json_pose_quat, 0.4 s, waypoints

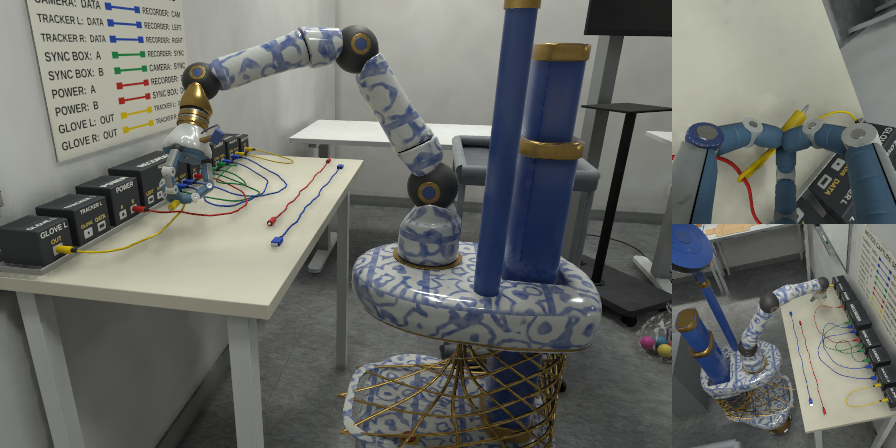R 528 277 880, 0 57 -82, 87 41 29, 1, tips 0 -9 133, 6 3 130, -7 6 134. Base. Camera 74 1070 1156, 18 -92 -35, -98 -19 1
{"arm": {"position": [0.528, 0.277, 0.880], "rotation": [0.151, -0.477, -0.826, -0.260], "gripper": 0.001, "thumb": [0.000, -0.009, 0.133], "index": [0.006, 0.003, 0.130], "middle": [-0.007, 0.006, 0.134]}, "base": [0.000, 0.000, 0.000]}

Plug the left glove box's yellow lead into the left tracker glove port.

{"arm": {"position": [0.542, 0.298, 0.878], "rotation": [0.090, -0.648, -0.693, -0.303], "gripper": 0.000, "thumb": [0.000, -0.002, 0.128], "index": [0.000, 0.000, 0.126], "middle": [0.002, -0.001, 0.125]}}
